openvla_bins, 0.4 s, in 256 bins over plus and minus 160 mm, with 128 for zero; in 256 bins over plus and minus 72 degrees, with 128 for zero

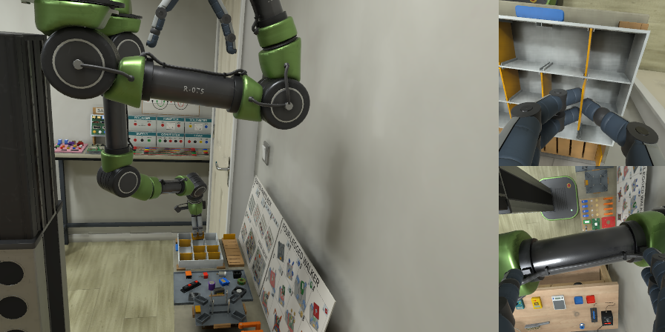R -106 -232 737, -8 95 30, 98 2 20, 126, tips 0 -75 146, 12 74 147, -12 74 147. L -214 275 1619, 4 97 22, -20 -21 96, 0, tips 0 6 144, 12 -6 146, -12 -7 146. Base. Camera 1625, 8 -95 -30

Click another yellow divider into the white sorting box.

128 128 128 128 128 128 255 128 128 128 128 128 128 128 128 128 130 134 131 126 125 136 0 128 129 129 128 129 127 128 128 128 128 128 128
